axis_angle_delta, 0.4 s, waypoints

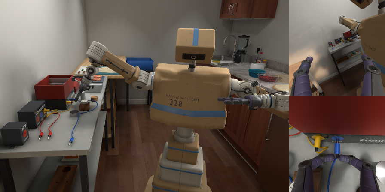R 42 -715 35, 17 -48 -86, -94 -33 1, 8, tips 0 -13 130, 0 12 130. L 258 151 215, 7 -99 -7, -96 -5 -27, 126, tips 0 75 146, 0 -74 147. Base. Camera 1151 4 525, -92 -22 -34, -24 97 3

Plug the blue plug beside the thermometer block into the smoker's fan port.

right position: 0.3 -1.0 0.1; rotation: -0.40 -0.91 -0.09 0.5; gripper: 0.0; thumb: 0.0 0.5 0.0; index: 0.0 -0.2 0.0
left position: 0.0 0.2 0.0
base: 0.0 0.0 0.0
